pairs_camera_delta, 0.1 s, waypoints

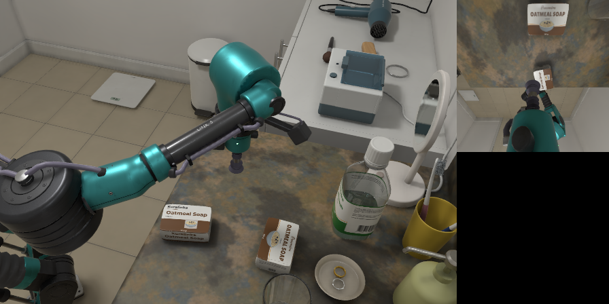R 13 27 644, -2 70 71, -7 71 -70, 40. Camera 1450, 1 -71 -71

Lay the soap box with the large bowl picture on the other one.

position x=+52 y=+55 z=+3 rotation rx=-0.6 ry=+2.6 rz=+2.0
